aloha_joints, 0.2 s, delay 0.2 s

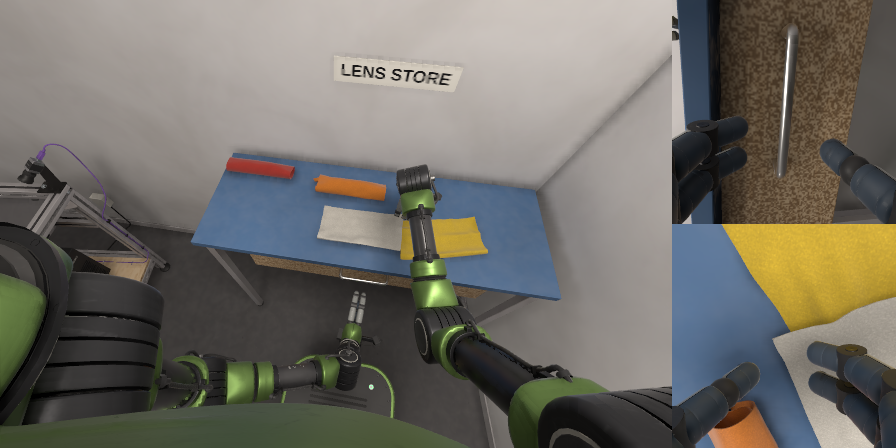R joints -14 19 87 -21 -67 -149, 645 -118 915, 5 0 -100, -96 26 -5, 32, tips 0 -25 146, 12 24 147, -12 24 147. L joints -71 -14 78 -46 -56 91, 366 -17 756, 98 -7 -17, -17 1 -98, 49, tips 0 33 146, 12 -32 147, -12 -32 147. Torso joints 680. Base. Camera 100 11 1670, 51 9 -86, 17 -99 0
[-1.239, -0.244, 1.360, -0.800, -0.976, 1.589, 0.39, 0.000, 0.033, 0.146, 0.012, -0.032, 0.147, -0.012, -0.032, 0.147, -0.245, 0.332, 1.511, -0.358, -1.177, -2.602, 0.25, 0.000, -0.025, 0.146, 0.012, 0.024, 0.147, -0.012, 0.024, 0.147, 0.680, 0.000, 0.000, 0.000]

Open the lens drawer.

[-1.140, -0.185, 1.287, -0.806, -0.923, 1.552, 0.30, 0.000, 0.027, 0.145, 0.012, -0.027, 0.146, -0.012, -0.027, 0.146, -0.245, 0.332, 1.511, -0.358, -1.177, -2.602, 0.25, 0.000, -0.025, 0.146, 0.012, 0.024, 0.147, -0.012, 0.024, 0.147, 0.680, 0.000, 0.000, 0.000]
